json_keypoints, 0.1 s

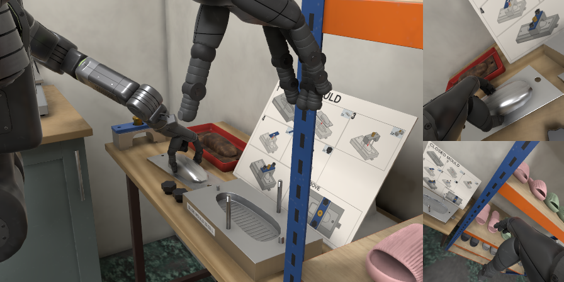R 251 -390 407, 0 0 -100, 100 0 0, 96, tips 15 -12 123, 21 106 124, 4 106 125, -13 107 122, -28 104 102. L 424 283 23, -1 0 -100, -98 -22 1, 49, tips 15 -15 125, 24 -79 125, 7 -79 125, -10 -41 57, -21 -41 52. Base. Camera 63 -744 524, 37 85 -37, 92 -40 -1
{"right": {"points": [250.9, -390.0, 526.9, 193.1, -390.1, 406.7, 309.1, -390.2, 407.0], "thumb": [14.9, -12.0, 123.1], "index": [21.1, 105.6, 124.2], "middle": [3.9, 106.3, 125.3], "ring": [-12.5, 106.7, 121.6], "little": [-28.1, 104.4, 102.2]}, "left": {"points": [425.1, 283.0, 143.2, 390.6, 275.4, 23.4, 458.0, 290.5, 22.9], "thumb": [14.8, -14.6, 124.5], "index": [23.6, -78.7, 125.4], "middle": [6.6, -78.7, 124.9], "ring": [-9.5, -41.3, 57.0], "little": [-21.1, -40.5, 52.0]}, "base": [0.0, 0.0, 0.000]}

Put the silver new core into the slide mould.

{"right": {"points": [251.1, -389.8, 527.0, 193.3, -389.9, 406.9, 309.3, -390.1, 407.1]}, "left": {"points": [425.7, 283.1, 149.6, 398.7, 277.1, 29.7, 451.8, 289.0, 29.5], "thumb": [19.9, -64.2, 105.3], "index": [21.0, -51.0, 118.4], "middle": [5.4, -52.9, 115.7], "ring": [-10.4, -41.9, 56.4], "little": [-21.1, -41.2, 51.4]}, "base": [-0.2, 0.0, 0.000]}
